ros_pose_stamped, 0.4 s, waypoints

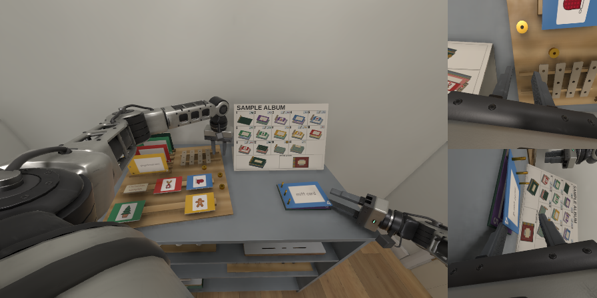R 589 -56 54, 13 97 -21, -17 23 96, 56. L 507 392 92, 0 1 -100, -48 88 1, 34. Base. Camera 108 53 504, 63 49 -60, 62 -79 0
right_pose: {position: {x: 0.5886, y: -0.0565, z: 0.0537}, orientation: {x: -0.026, y: 0.777, z: 0.621, w: 0.102}}
right_gripper: {position: 0.0564}
left_pose: {position: {x: 0.5075, y: 0.3918, z: 0.0917}, orientation: {x: 0.249, y: -0.968, z: -0.003, w: 0.001}}
left_gripper: {position: 0.0343}
base: {forward: 0.0000, left: 0.0000, turn_left: 0.000}

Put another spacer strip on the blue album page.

right_pose: {position: {x: 0.5806, y: -0.0865, z: 0.0596}, orientation: {x: -0.027, y: 0.777, z: 0.621, w: 0.103}}
left_pose: {position: {x: 0.5108, y: 0.4587, z: 0.0884}, orientation: {x: 0.373, y: -0.928, z: -0.002, w: -0.002}}
